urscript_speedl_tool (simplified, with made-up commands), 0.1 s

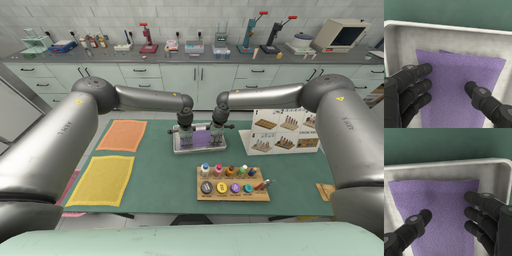R 130 639 460, -2 99 13, 11 14 -98, 43, tips 0 -31 145, 23 30 147, 0 30 147, -23 30 147. L -36 640 443, -2 99 13, -11 -13 98, 44, tips 0 32 145, 23 -30 147, 0 -30 147, -23 -30 147. Base. Camera 685, 0 77 64, 100 0 0

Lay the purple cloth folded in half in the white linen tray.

right: speedl(in_tool([-0.001, 0.015, 0.038, 0.00, 0.00, 0.00]), a=5)
right: rq_move(167)
right: set_thumb([0.000, 0.000, 0.000])
right: set_index([0.000, 0.000, 0.000])
right: set_middle([0.000, 0.000, 0.000])
right: set_ring([0.000, 0.000, 0.000])
left: speedl(in_tool([0.002, -0.025, 0.037, 0.00, 0.00, 0.00]), a=5)
left: rq_move(166)
left: set_thumb([0.000, 0.000, 0.000])
left: set_index([0.000, 0.000, 0.000])
left: set_middle([0.000, 0.000, 0.000])
left: set_ring([0.000, 0.000, 0.000])
set_base([0.000, 0.000, 0.00])
